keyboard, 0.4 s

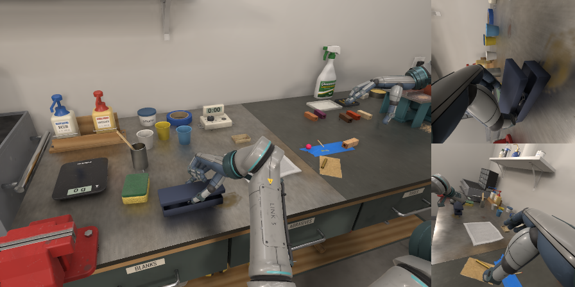R 445 296 707, -46 86 -21, -84 -36 40, 93, tips 15 -10 122, 21 103 119, 4 105 123, -13 105 119, -28 101 98. L -58 442 525, -69 69 -20, 33 6 -94, 26, tips 15 -14 122, 15 -76 123, 7 -33 70, -8 -28 64, -17 -31 57. Camera 496, 0 50 86, 100 0 0

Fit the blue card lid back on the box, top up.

L> a2 f7 s5 i8 x16
